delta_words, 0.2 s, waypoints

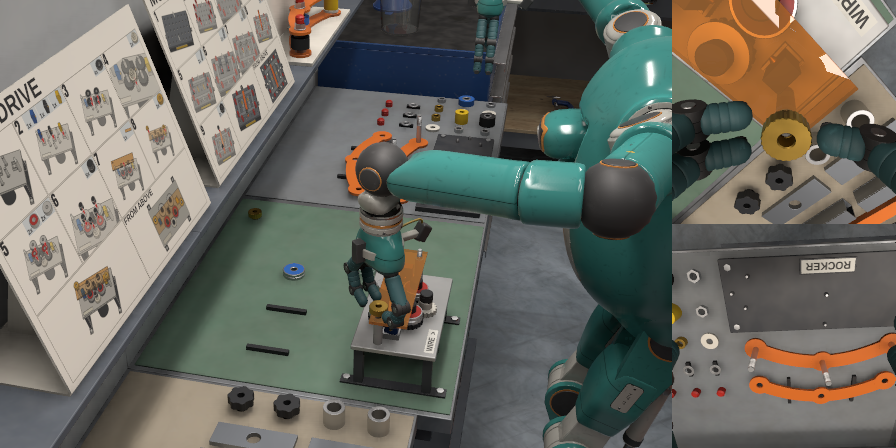R 313 666 1793, 0 100 0, -22 0 -98, 126, tips 0 -75 146, 12 74 147, -12 74 147. L 62 787 1059, 0 100 0, 47 0 -88, 35, tips 0 27 130, 12 -25 130, -12 -26 131. Base. Camera 919, 0 52 86, 100 0 0

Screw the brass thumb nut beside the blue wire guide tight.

R right 0 L right 1 up 1 near 1 tipaway 0 close 10t500496500i500503500m500504500 B500500500
